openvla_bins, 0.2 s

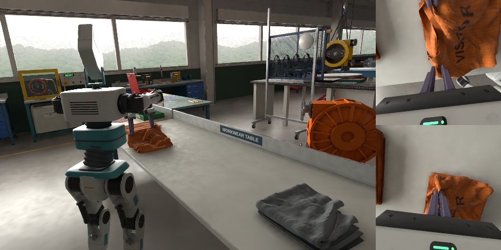R -292 17 1968, 14 94 31, 54 19 -82, 3. L -444 61 1894, 5 97 25, 54 19 -82, 20. Base. Camera 1417, -5 -97 -25

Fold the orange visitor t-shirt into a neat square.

128 128 128 128 128 128 0 128 128 128 128 128 128 40 128 128 128
